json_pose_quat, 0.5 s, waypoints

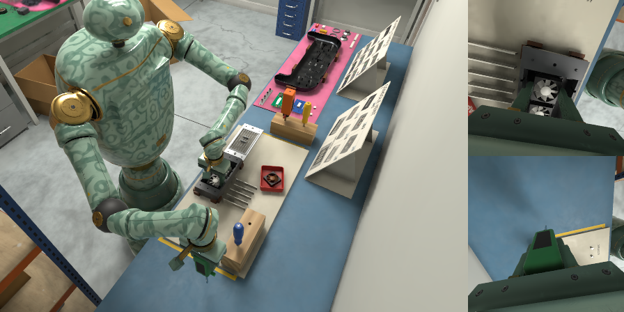R 563 -359 191, -1 0 -100, -100 1 1, 42. L 389 -9 40, 0 0 -100, -100 0 0, 49. Base. Camera 803 -659 1057, -30 59 -75, 89 46 1
{"right": {"position": [0.563, -0.359, 0.191], "rotation": [0.004, 0.703, -0.711, -0.003], "gripper": 0.042}, "left": {"position": [0.389, -0.009, 0.040], "rotation": [0.000, 0.705, -0.709, -0.001], "gripper": 0.049}, "base": [0.000, 0.000, 0.000]}

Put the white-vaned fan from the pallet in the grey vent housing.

{"right": {"position": [0.563, -0.358, 0.192], "gripper": 0.032}, "left": {"position": [0.389, -0.008, 0.034], "rotation": [0.000, 0.705, -0.709, 0.000], "gripper": 0.039}}
